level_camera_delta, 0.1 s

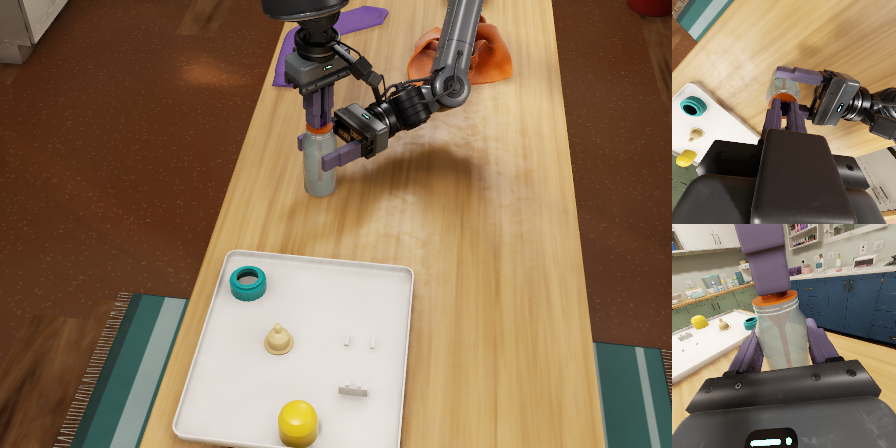R -29 862 1056, -79 0 -61, -61 0 79, 58. L -25 793 1063, 0 100 0, 79 0 61, 12. Camera 947, 0 70 71, 100 0 0

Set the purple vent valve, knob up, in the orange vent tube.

R500500500500500500494 L501509499500500500496
